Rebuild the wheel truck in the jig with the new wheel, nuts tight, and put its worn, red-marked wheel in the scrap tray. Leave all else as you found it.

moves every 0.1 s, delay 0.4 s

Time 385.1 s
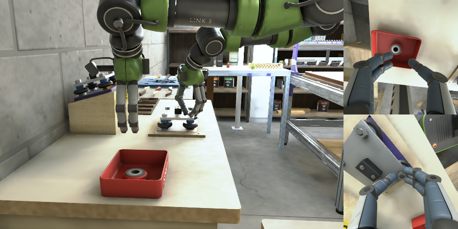C513 R514549487500600500579500439012t500485645i512514647m488514647e612477491 L478535403500600500499500600032t500525645i512475646m488475647e565475391

R502499501499544500500t500508497i500493498m500493498
R503499501500559500500i500494499
R503499501500565500500
R503499501501566500500
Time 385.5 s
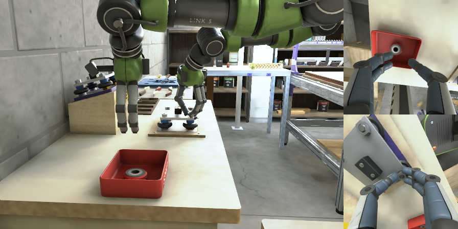C513 R514549487500600500581500441007t500487644i512512646m488512646e612477491 L478535403500600500499500600032t500525645i512475646m488475647e565475391

R503499501501566500500
R503499501501566500500t500509496i500494497m500493497
R503499501500566499500t500511496i500493497m500492497
R503499500500566499500t500509496i500494497m500493497
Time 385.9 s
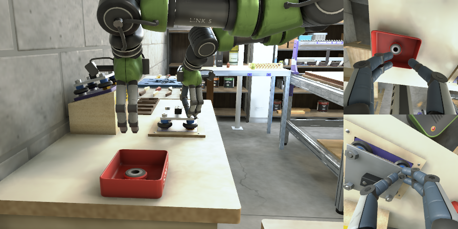C513 R515550487500600499535499407007t500487644i512511646m488511646e604473488 L478535403500600500499500600032t500525645i512475646m488475647e565475391

R503498500500566499500t500508497i500495498
R503498500500566500500t500510496i500494497m500492497
R503498500500566500500t500508497i500495498m500494498
R502498500500566500500
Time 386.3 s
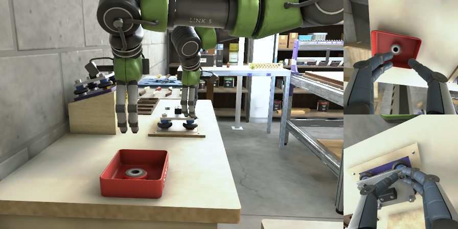C513 R515550487499600500460499408006t500487644i512511646m488511646e589464486 L478535403500600500499500600032t500525645i512475646m488475647e565475391

R502498499500566499500t500509497i500494498m500493497
R502498499499566500500
R502498500499566500500t500511496i500493498m500492497
R502498500499566500500t500508497i500495499m500494498
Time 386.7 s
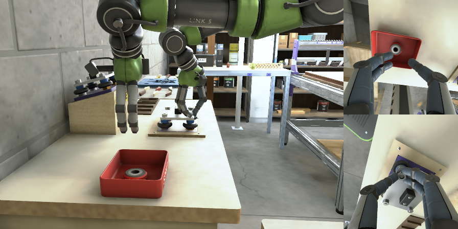C513 R515550486499600500407499462007t500487644i512511645m488511646e576454489 L478535403500600500499500600032t500525645i512475646m488475647e565475391

R501498500499566500500t500509496i500494498m500493497
R501499500499566500500t500510496i500492497m500491497
R501499500499566500500t500512495i500491496m500490496
R501499500500566501500
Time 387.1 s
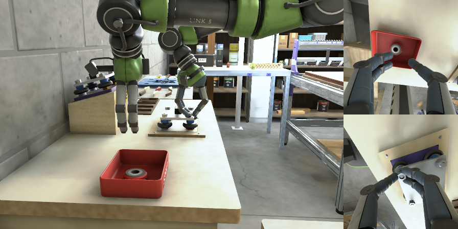C513 R515550486499600500407499538007t500487644i512511646m488511646e577456495 L478535403500600500499500600032t500525645i512475646m488475647e565475391

R500499500500566501500t500513495i500490496m500489496
R500499500500566501500t500513494
R500498501499566501500
R501499501500566501500
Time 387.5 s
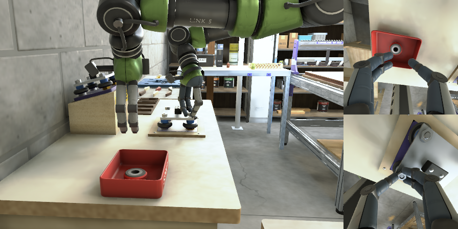C513 R515550486500600500460500592006t500488644i512511646m488511646e590466498 L478535403500600500499500600032t500525645i512475646m488475647e565475391

R501499501500566501500
R500498501500564501500
R500498501500561502500
R500498501501545502500
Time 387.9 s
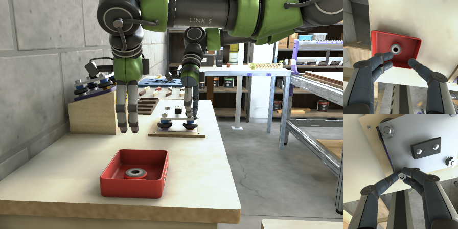C513 R515550486501600500535499594006t500488644i512511646m488511646e605475498 L478535403500600500499500600032t500525645i512475646m488475647e565475391

R500498501501526502500
hold
Rt500512495i500491496
Rt500508497i500494498m500492497
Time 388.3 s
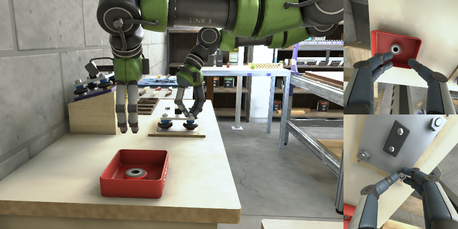C513 R514550486502600499590499544006t500488644i512511646m488511646e615478496 L478535403500600500499500600032t500525645i512475646m488475647e565475391

hold
hold
Ri500493497
R501498501
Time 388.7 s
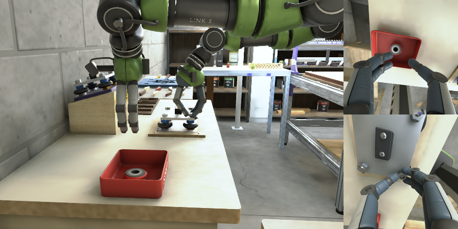C513 R514550486500600499597500523006t500488644i512511646m488511646e617479495 L478535403500600500499500600032t500525645i512475646m488475647e565475391

hold
hold
hold
R501498501500499500500t500505498i500496498m500495498
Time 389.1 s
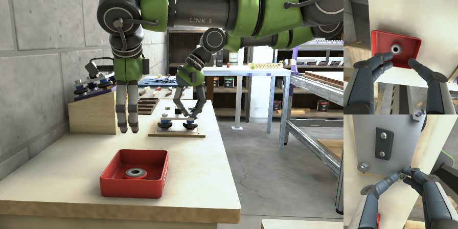C513 R514550486500600500597500523006t500487644i512511646m488511646e617479495 L478535403500600500499500600032t500525645i512475646m488475647e565475391

Rt500501500i500499500m500499500
R501497501500498500500t500499500i500501500m500501500
R501496501500494500500t500497500i500502500m500502500
R502495501500478500500t500496500i500503500m500503500
R502494500500460500500t500495500i500506500m500506500
R502495500500445500500i500506500m500506499
R501497499500437500500i500504500
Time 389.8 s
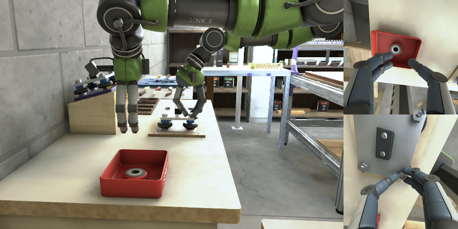C513 R514549486500600500597500524009t500486645i512512647m488512647e617479495 L478535403500600500499500600032t500525645i512475646m488475647e565475391

R502499499499433501500m500502500
R501499499499432501500
R502499500499431500500t500499501
R502498500499431500500m500499500
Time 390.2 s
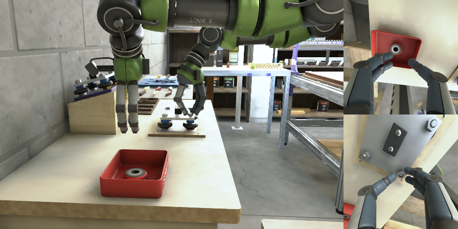C513 R515548486501600501582499557019t500482645i512517647m488518647e614478496 L478535403500600500499500600032t500525645i512475646m488475647e565475391

R503498500499431500500
R503498500500432500500
R503499501500432499500
R503498501500432499500
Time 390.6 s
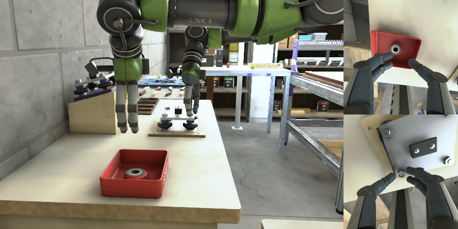C513 R515548486500600501517499598022t500481645i512519647m488520647e603474499 L478535403500600500499500600032t500525645i512475646m488475647e565475391

R503498501500432499500
R503498501500432500500
R503498501500432500500
R503498502500431500500
